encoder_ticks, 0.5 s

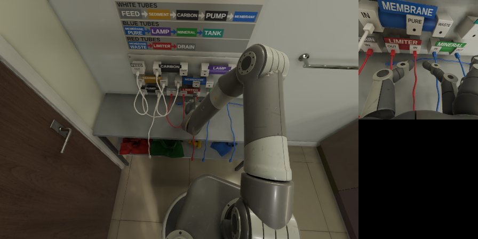R joints -15 64 26 118 50 -79 82, 606 309 933, 84 15 -52, 24 -97 10, 20, tips 0 -23 175, 30 125 157, 0 21 178, -30 125 157. Torso joints 917. Base. Head 22 60. Camera 2 182 1769, 47 19 -86, 37 -93 0
1877,2776,2339,3392,2617,1150,2978,20,0,-23,175,30,125,157,0,21,178,-30,125,157,917,0,0,2048,2297,2728

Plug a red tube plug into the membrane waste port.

1902,2669,2415,3432,2858,1329,2861,26,0,-26,175,30,125,157,0,24,178,-30,125,157,917,0,0,2048,2297,2728
